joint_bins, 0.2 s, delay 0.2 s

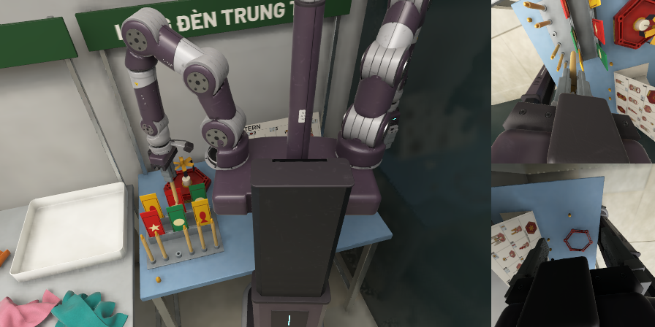R joints 32 14 15 140 0 11 36, 259 -311 383, 0 0 -100, -93 -38 0, 94. L joints 75 11 34 132 -5 3 7, 114 399 341, -1 0 -100, 97 -22 -1, 13. Torso joints 967. Base. Camera -665 77 1140, 72 6 -69, 4 -100 -5

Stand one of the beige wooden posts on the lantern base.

128 128 128 128 128 128 128 255 98 138 123 108 125 143 132 1 128 128 128 128
